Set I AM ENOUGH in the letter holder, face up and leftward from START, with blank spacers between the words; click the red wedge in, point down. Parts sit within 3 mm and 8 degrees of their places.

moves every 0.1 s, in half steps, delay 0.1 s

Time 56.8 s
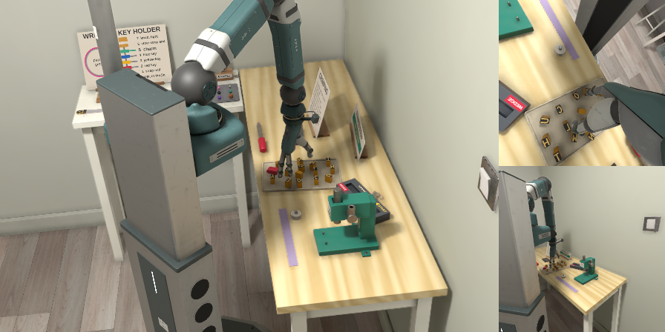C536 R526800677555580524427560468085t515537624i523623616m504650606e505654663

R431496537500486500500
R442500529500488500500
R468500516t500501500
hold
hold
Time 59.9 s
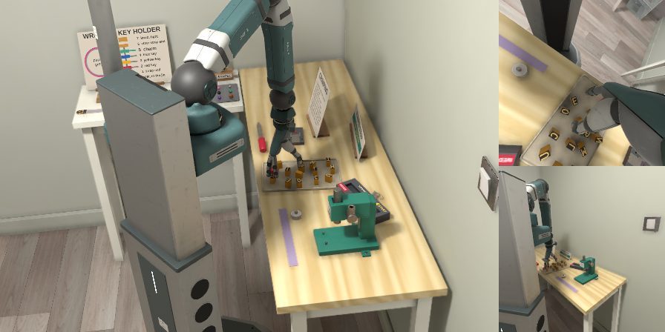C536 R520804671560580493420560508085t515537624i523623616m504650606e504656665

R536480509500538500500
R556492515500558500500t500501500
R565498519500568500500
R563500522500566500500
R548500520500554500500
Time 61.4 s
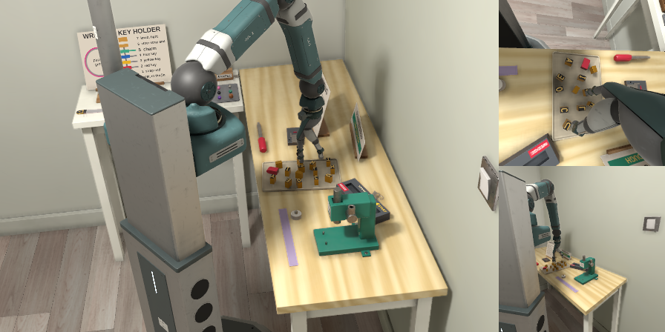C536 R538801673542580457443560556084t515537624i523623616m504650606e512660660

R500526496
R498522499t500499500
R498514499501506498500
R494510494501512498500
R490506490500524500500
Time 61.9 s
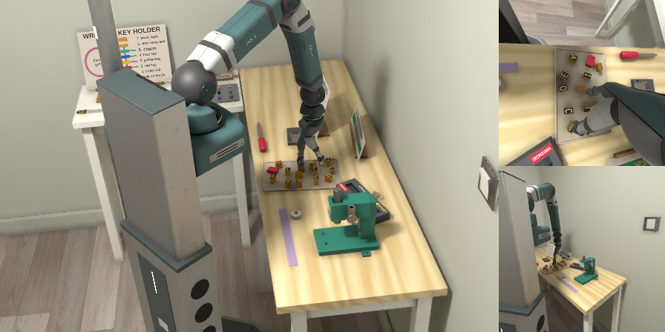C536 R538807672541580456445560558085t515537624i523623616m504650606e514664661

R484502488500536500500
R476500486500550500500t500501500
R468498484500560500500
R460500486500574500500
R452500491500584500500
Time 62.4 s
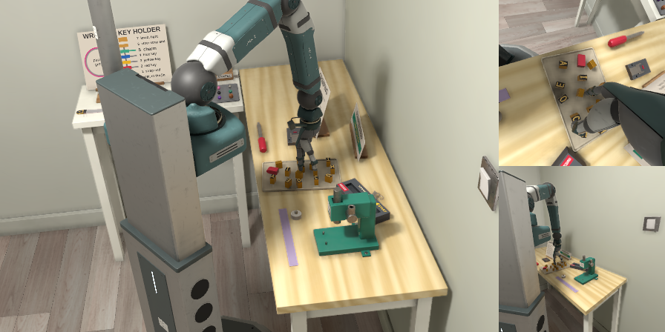C536 R531807668520580443474560575084t515537624i523623616m504650606e514663661

R447500500500592500500
R445500508500594500500t500499500
R446500518500596500500
R451500525500594500500
R455500534500596500500
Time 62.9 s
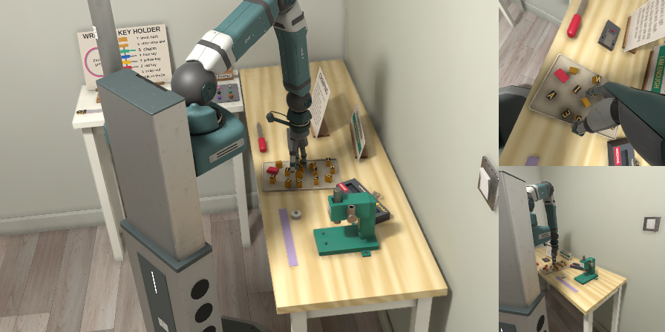C536 R515807670471580447538560570085t515537624i523623616m504650606e510661663

R461500540500596500500
R469500547500596500500t500501500
R476500551500594500500
R487500552500592500500
R495500550500590500500
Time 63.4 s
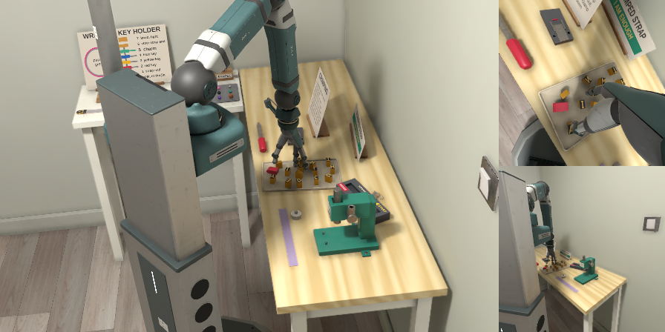C536 R505807683441580487578560517084t515537624i523623616m504650606e504661669

R501500547500582500500
R507500541500572500500t500499500
R510498531500558500500
R511498522500544500500
R508500514500528500500
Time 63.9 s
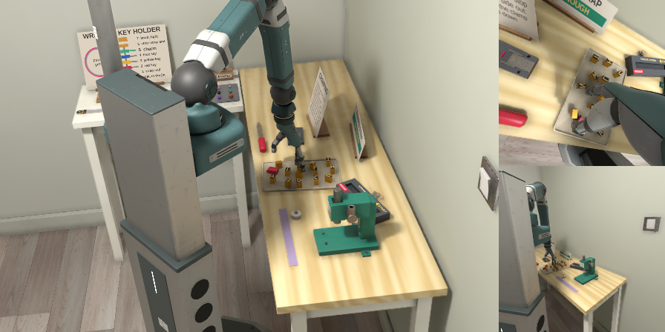C536 R506807695445580525572560466085t515537624i523623616m504650606e501662671

R506500510500518500500
Rt500501500
hold
hold
R494498490500482500500
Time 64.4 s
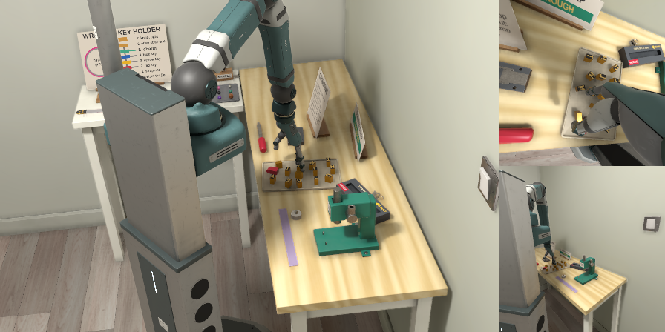C536 R508807697448580531568560458084t515537624i523623616m504650606e501662671

R490494481500466500500
R493484484501472498500t500499500
R498476495
R505472498500504500500
R514470499500516500500
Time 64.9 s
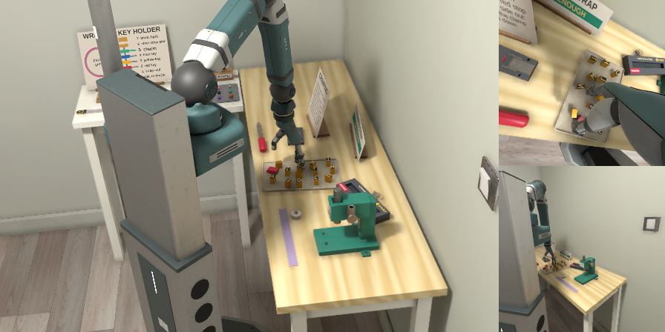C536 R506803694444580523574560470085t515537624i523623616m504650606e500658669

R537478496500540500500
R561490493499566502500t500501500
R583498487499584502500
R597502479500592500500
R604502471500594500500
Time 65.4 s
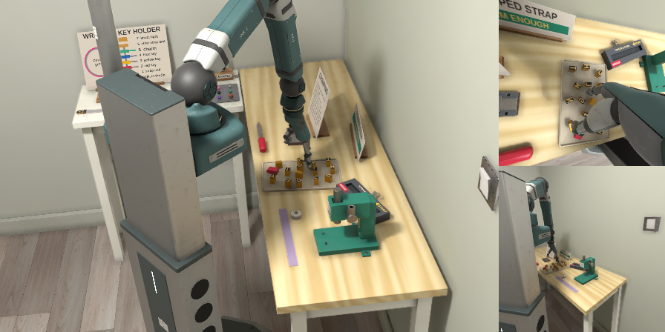C536 R524800693467580550544560433084t515537624i523623616m504650606e507657663

R601500468500592500500t500499500
R580498472501572498500
R553500479500548500500
R525500489500524500500
hold
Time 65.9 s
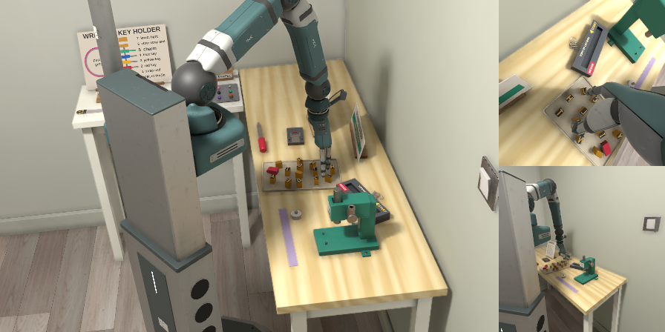C536 R543800687498580560502560420085t515536624i523623616m504650606e515659657

R500500500t500501500
hold
hold
R507504511
R512510519
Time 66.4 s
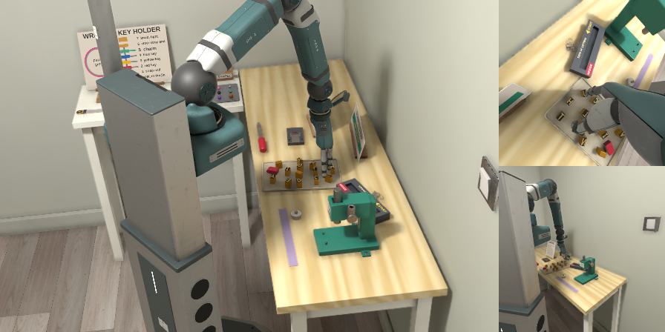C536 R544800687499580560501560420084t515537624i523623616m504650606e515659657

R511520518t500499500
R506524510
R502524504
R500520500
R497516498500494500500
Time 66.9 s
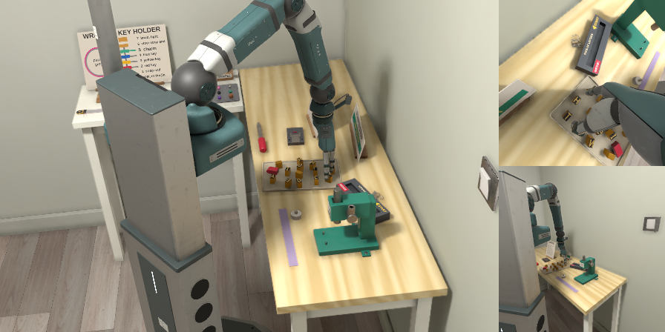C536 R546806690499580560501560420085t515536624i523623616m504650606e516665659

R491510500500484500500t500501500
R480504498500468500500
R471500495500450500500
R463500488500432500500
R458500481500420500500
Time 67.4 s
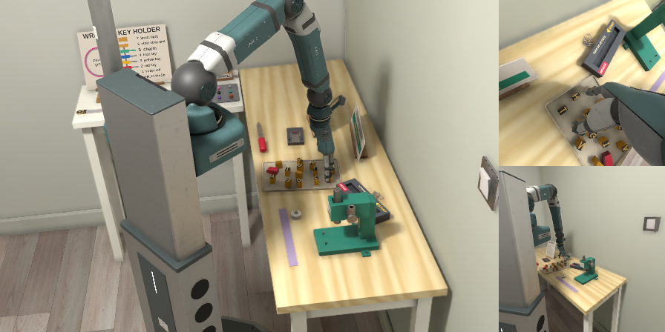C536 R539807689478580556529560426084t515537624i523623616m504650606e516665659

R457500474500414500500t500499500
R463500468500412500500
R467500461500410500500
R473500455500410500500
R481500452500412500500t500501500
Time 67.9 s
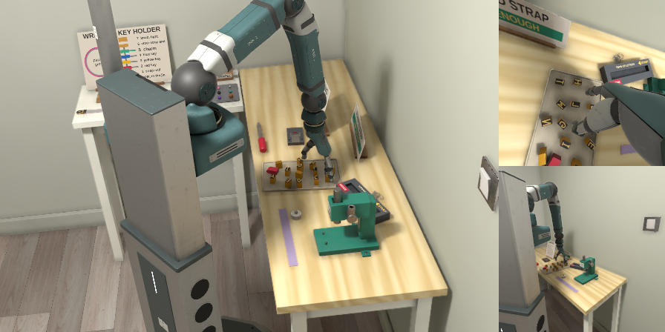C536 R528807678445580523574560469085t515536624i523623616m504650606e517662657

R490500453500414500500
R496500459500426500500
R501498466500440500500
R502498476500458500500
R502500485500474500500t500499500
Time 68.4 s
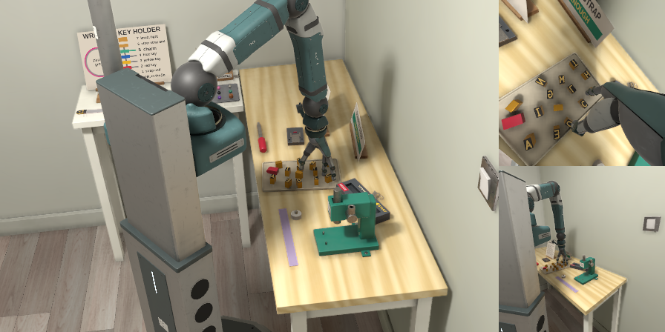C536 R527807667441580488578560517084t515537624i523623616m504650606e519662653

R502500492499488502500
hold
R500500500500500500500
hold
hold
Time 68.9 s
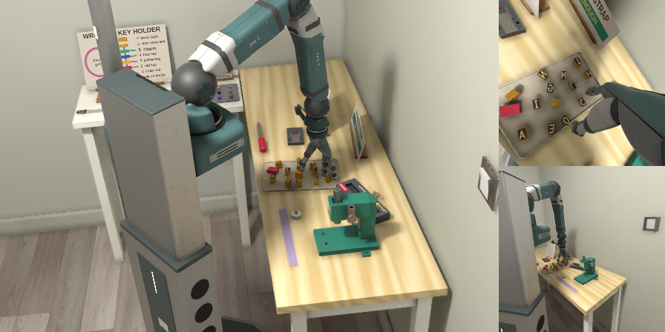C536 R527807666442580484577560521085t515536624i523623616m504650606e520662652

R499498511500518500500t500501500
R495492520500534500500
R496484516500528500500
R499476506500510500500
R506470501500492500500t500499500
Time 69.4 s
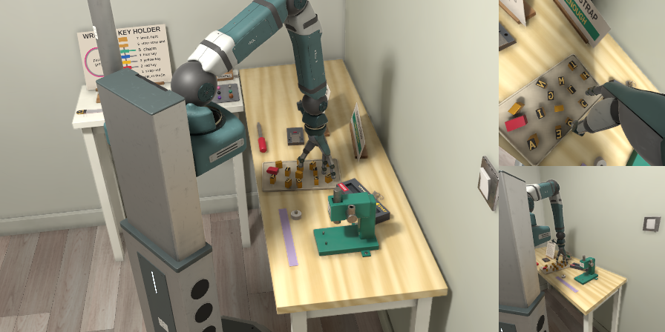C536 R526804669440580494579560508084t515537624i523623616m504650606e518659653

R516470504500478500500
R531480511500458500500
R544492516500440500500
R544500516500440500500
R537500512500454500500t500501500
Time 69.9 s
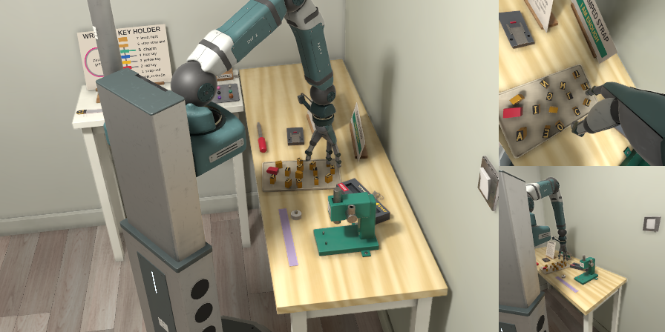C536 R535800671447580472571560538085t515536624i523623616m504650606e518658652

R521500507500474500500
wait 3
Rt500499500
hold
hold
R488504500
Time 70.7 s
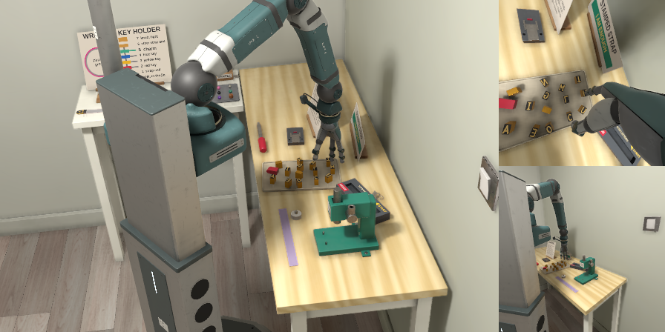C536 R538800672450580466566560545085t515537624i523623616m504650606e519659652

R478512499500498500500t500501500
R479520500
R488524500
R496524500
R498522499500502500500
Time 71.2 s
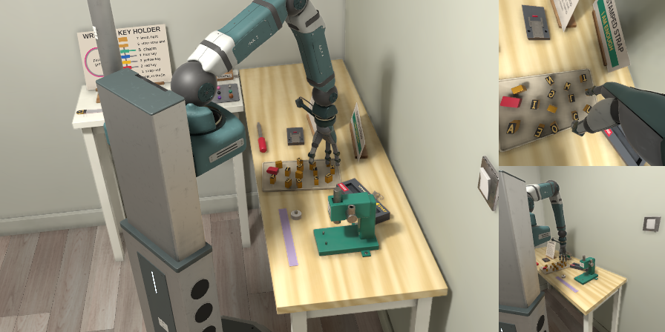C536 R534804672451580465565560546084t515537624i523623616m504650606e519663655

R497516505500510500500t500499500
R493510512500522500500
R491504525500544500500
R487500534500564500500
R490500542500578500500
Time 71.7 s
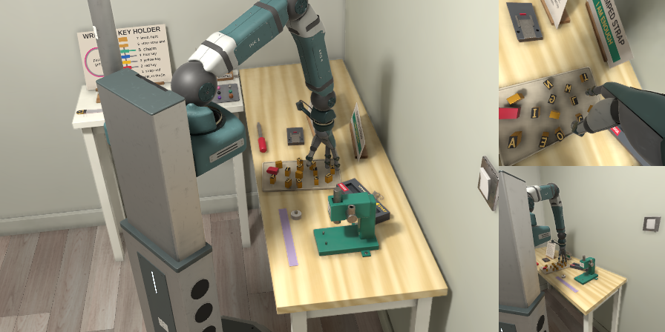C536 R532807676444580478574560529085t515536624i523623616m504650606e518665657

R494500547500586500500
R504500550500590500500t500501500
R511500550500590500500
R518500545501584498500
R519500536500574500500
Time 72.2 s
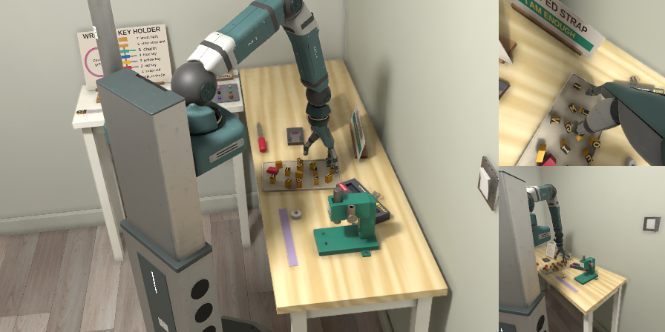C536 R533807691446580527571560464084t515537624i523623616m504650606e515666661

R516500525500554500500
R512500516500534500500t500499500
R507500508501516498500
R503500502500506500500
hold
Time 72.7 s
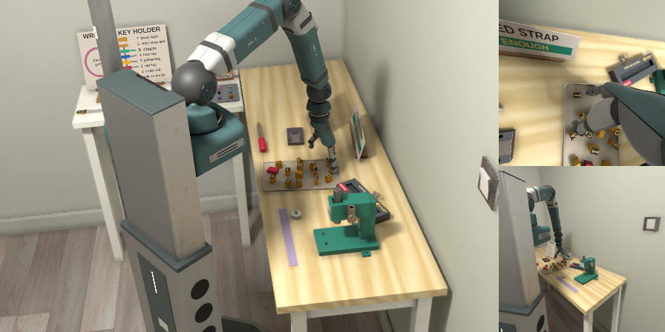C536 R536807696456580541558560445085t515537624i523623616m504650606e514667662

R500498500500500500500
Rt500501500
R494498494500488500500
R489496487500470500500
R490488485500468500500
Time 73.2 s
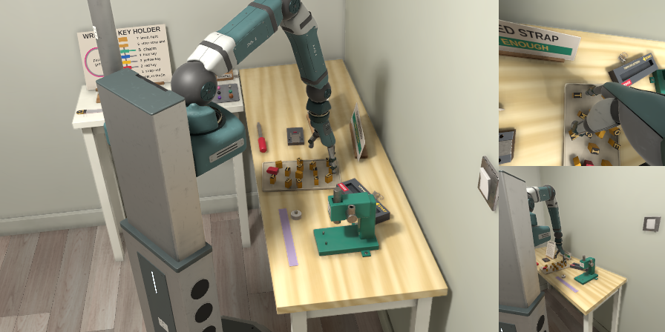C536 R535807695454580539561560448084t515537624i523623616m504650606e514666662

R495478493t500499500
R494472494500492500500
R491468492500490500500
R480476479500478500500
R467488465500460500500
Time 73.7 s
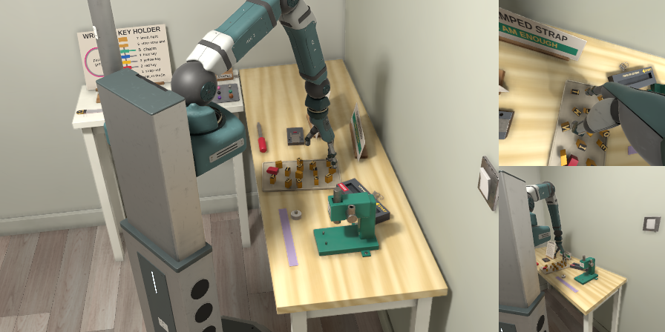C536 R533800692448580531569560459085t515536624i523623616m504650606e512659660

R454496447500440500500t500501500
R446500433500426500500
R447500424500418500500
R450500421500416500500
R459500422499416502500
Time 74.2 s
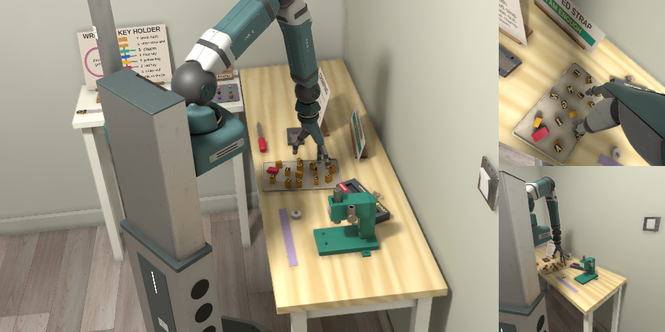C536 R520800675440580496580560506084t515537624i523623616m504650606e512654656

R467500424499418502500
R472500431499422502500t500499500
R480500443500432500500
R487500458500448500500
R493500471500466500500
